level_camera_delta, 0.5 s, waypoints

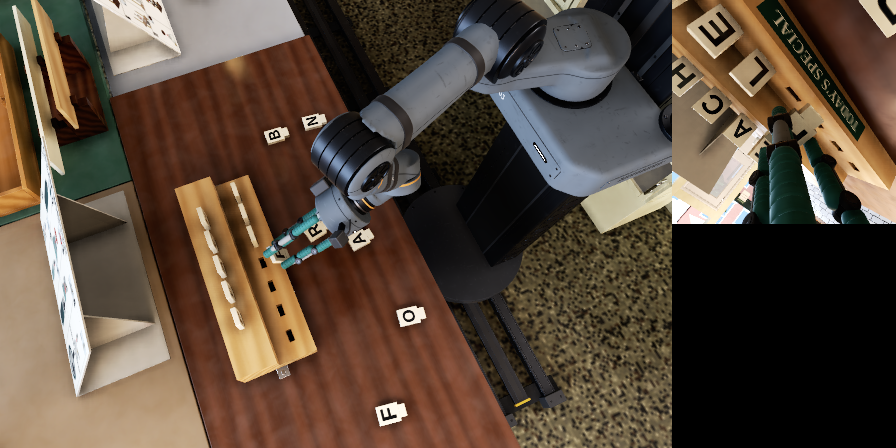R -109 909 303, -77 54 -33, 48 84 26, 42. Base. Camera 1013, 1 93 37, 100 -1 0

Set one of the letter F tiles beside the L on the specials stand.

R477496497482501538494 B500500500
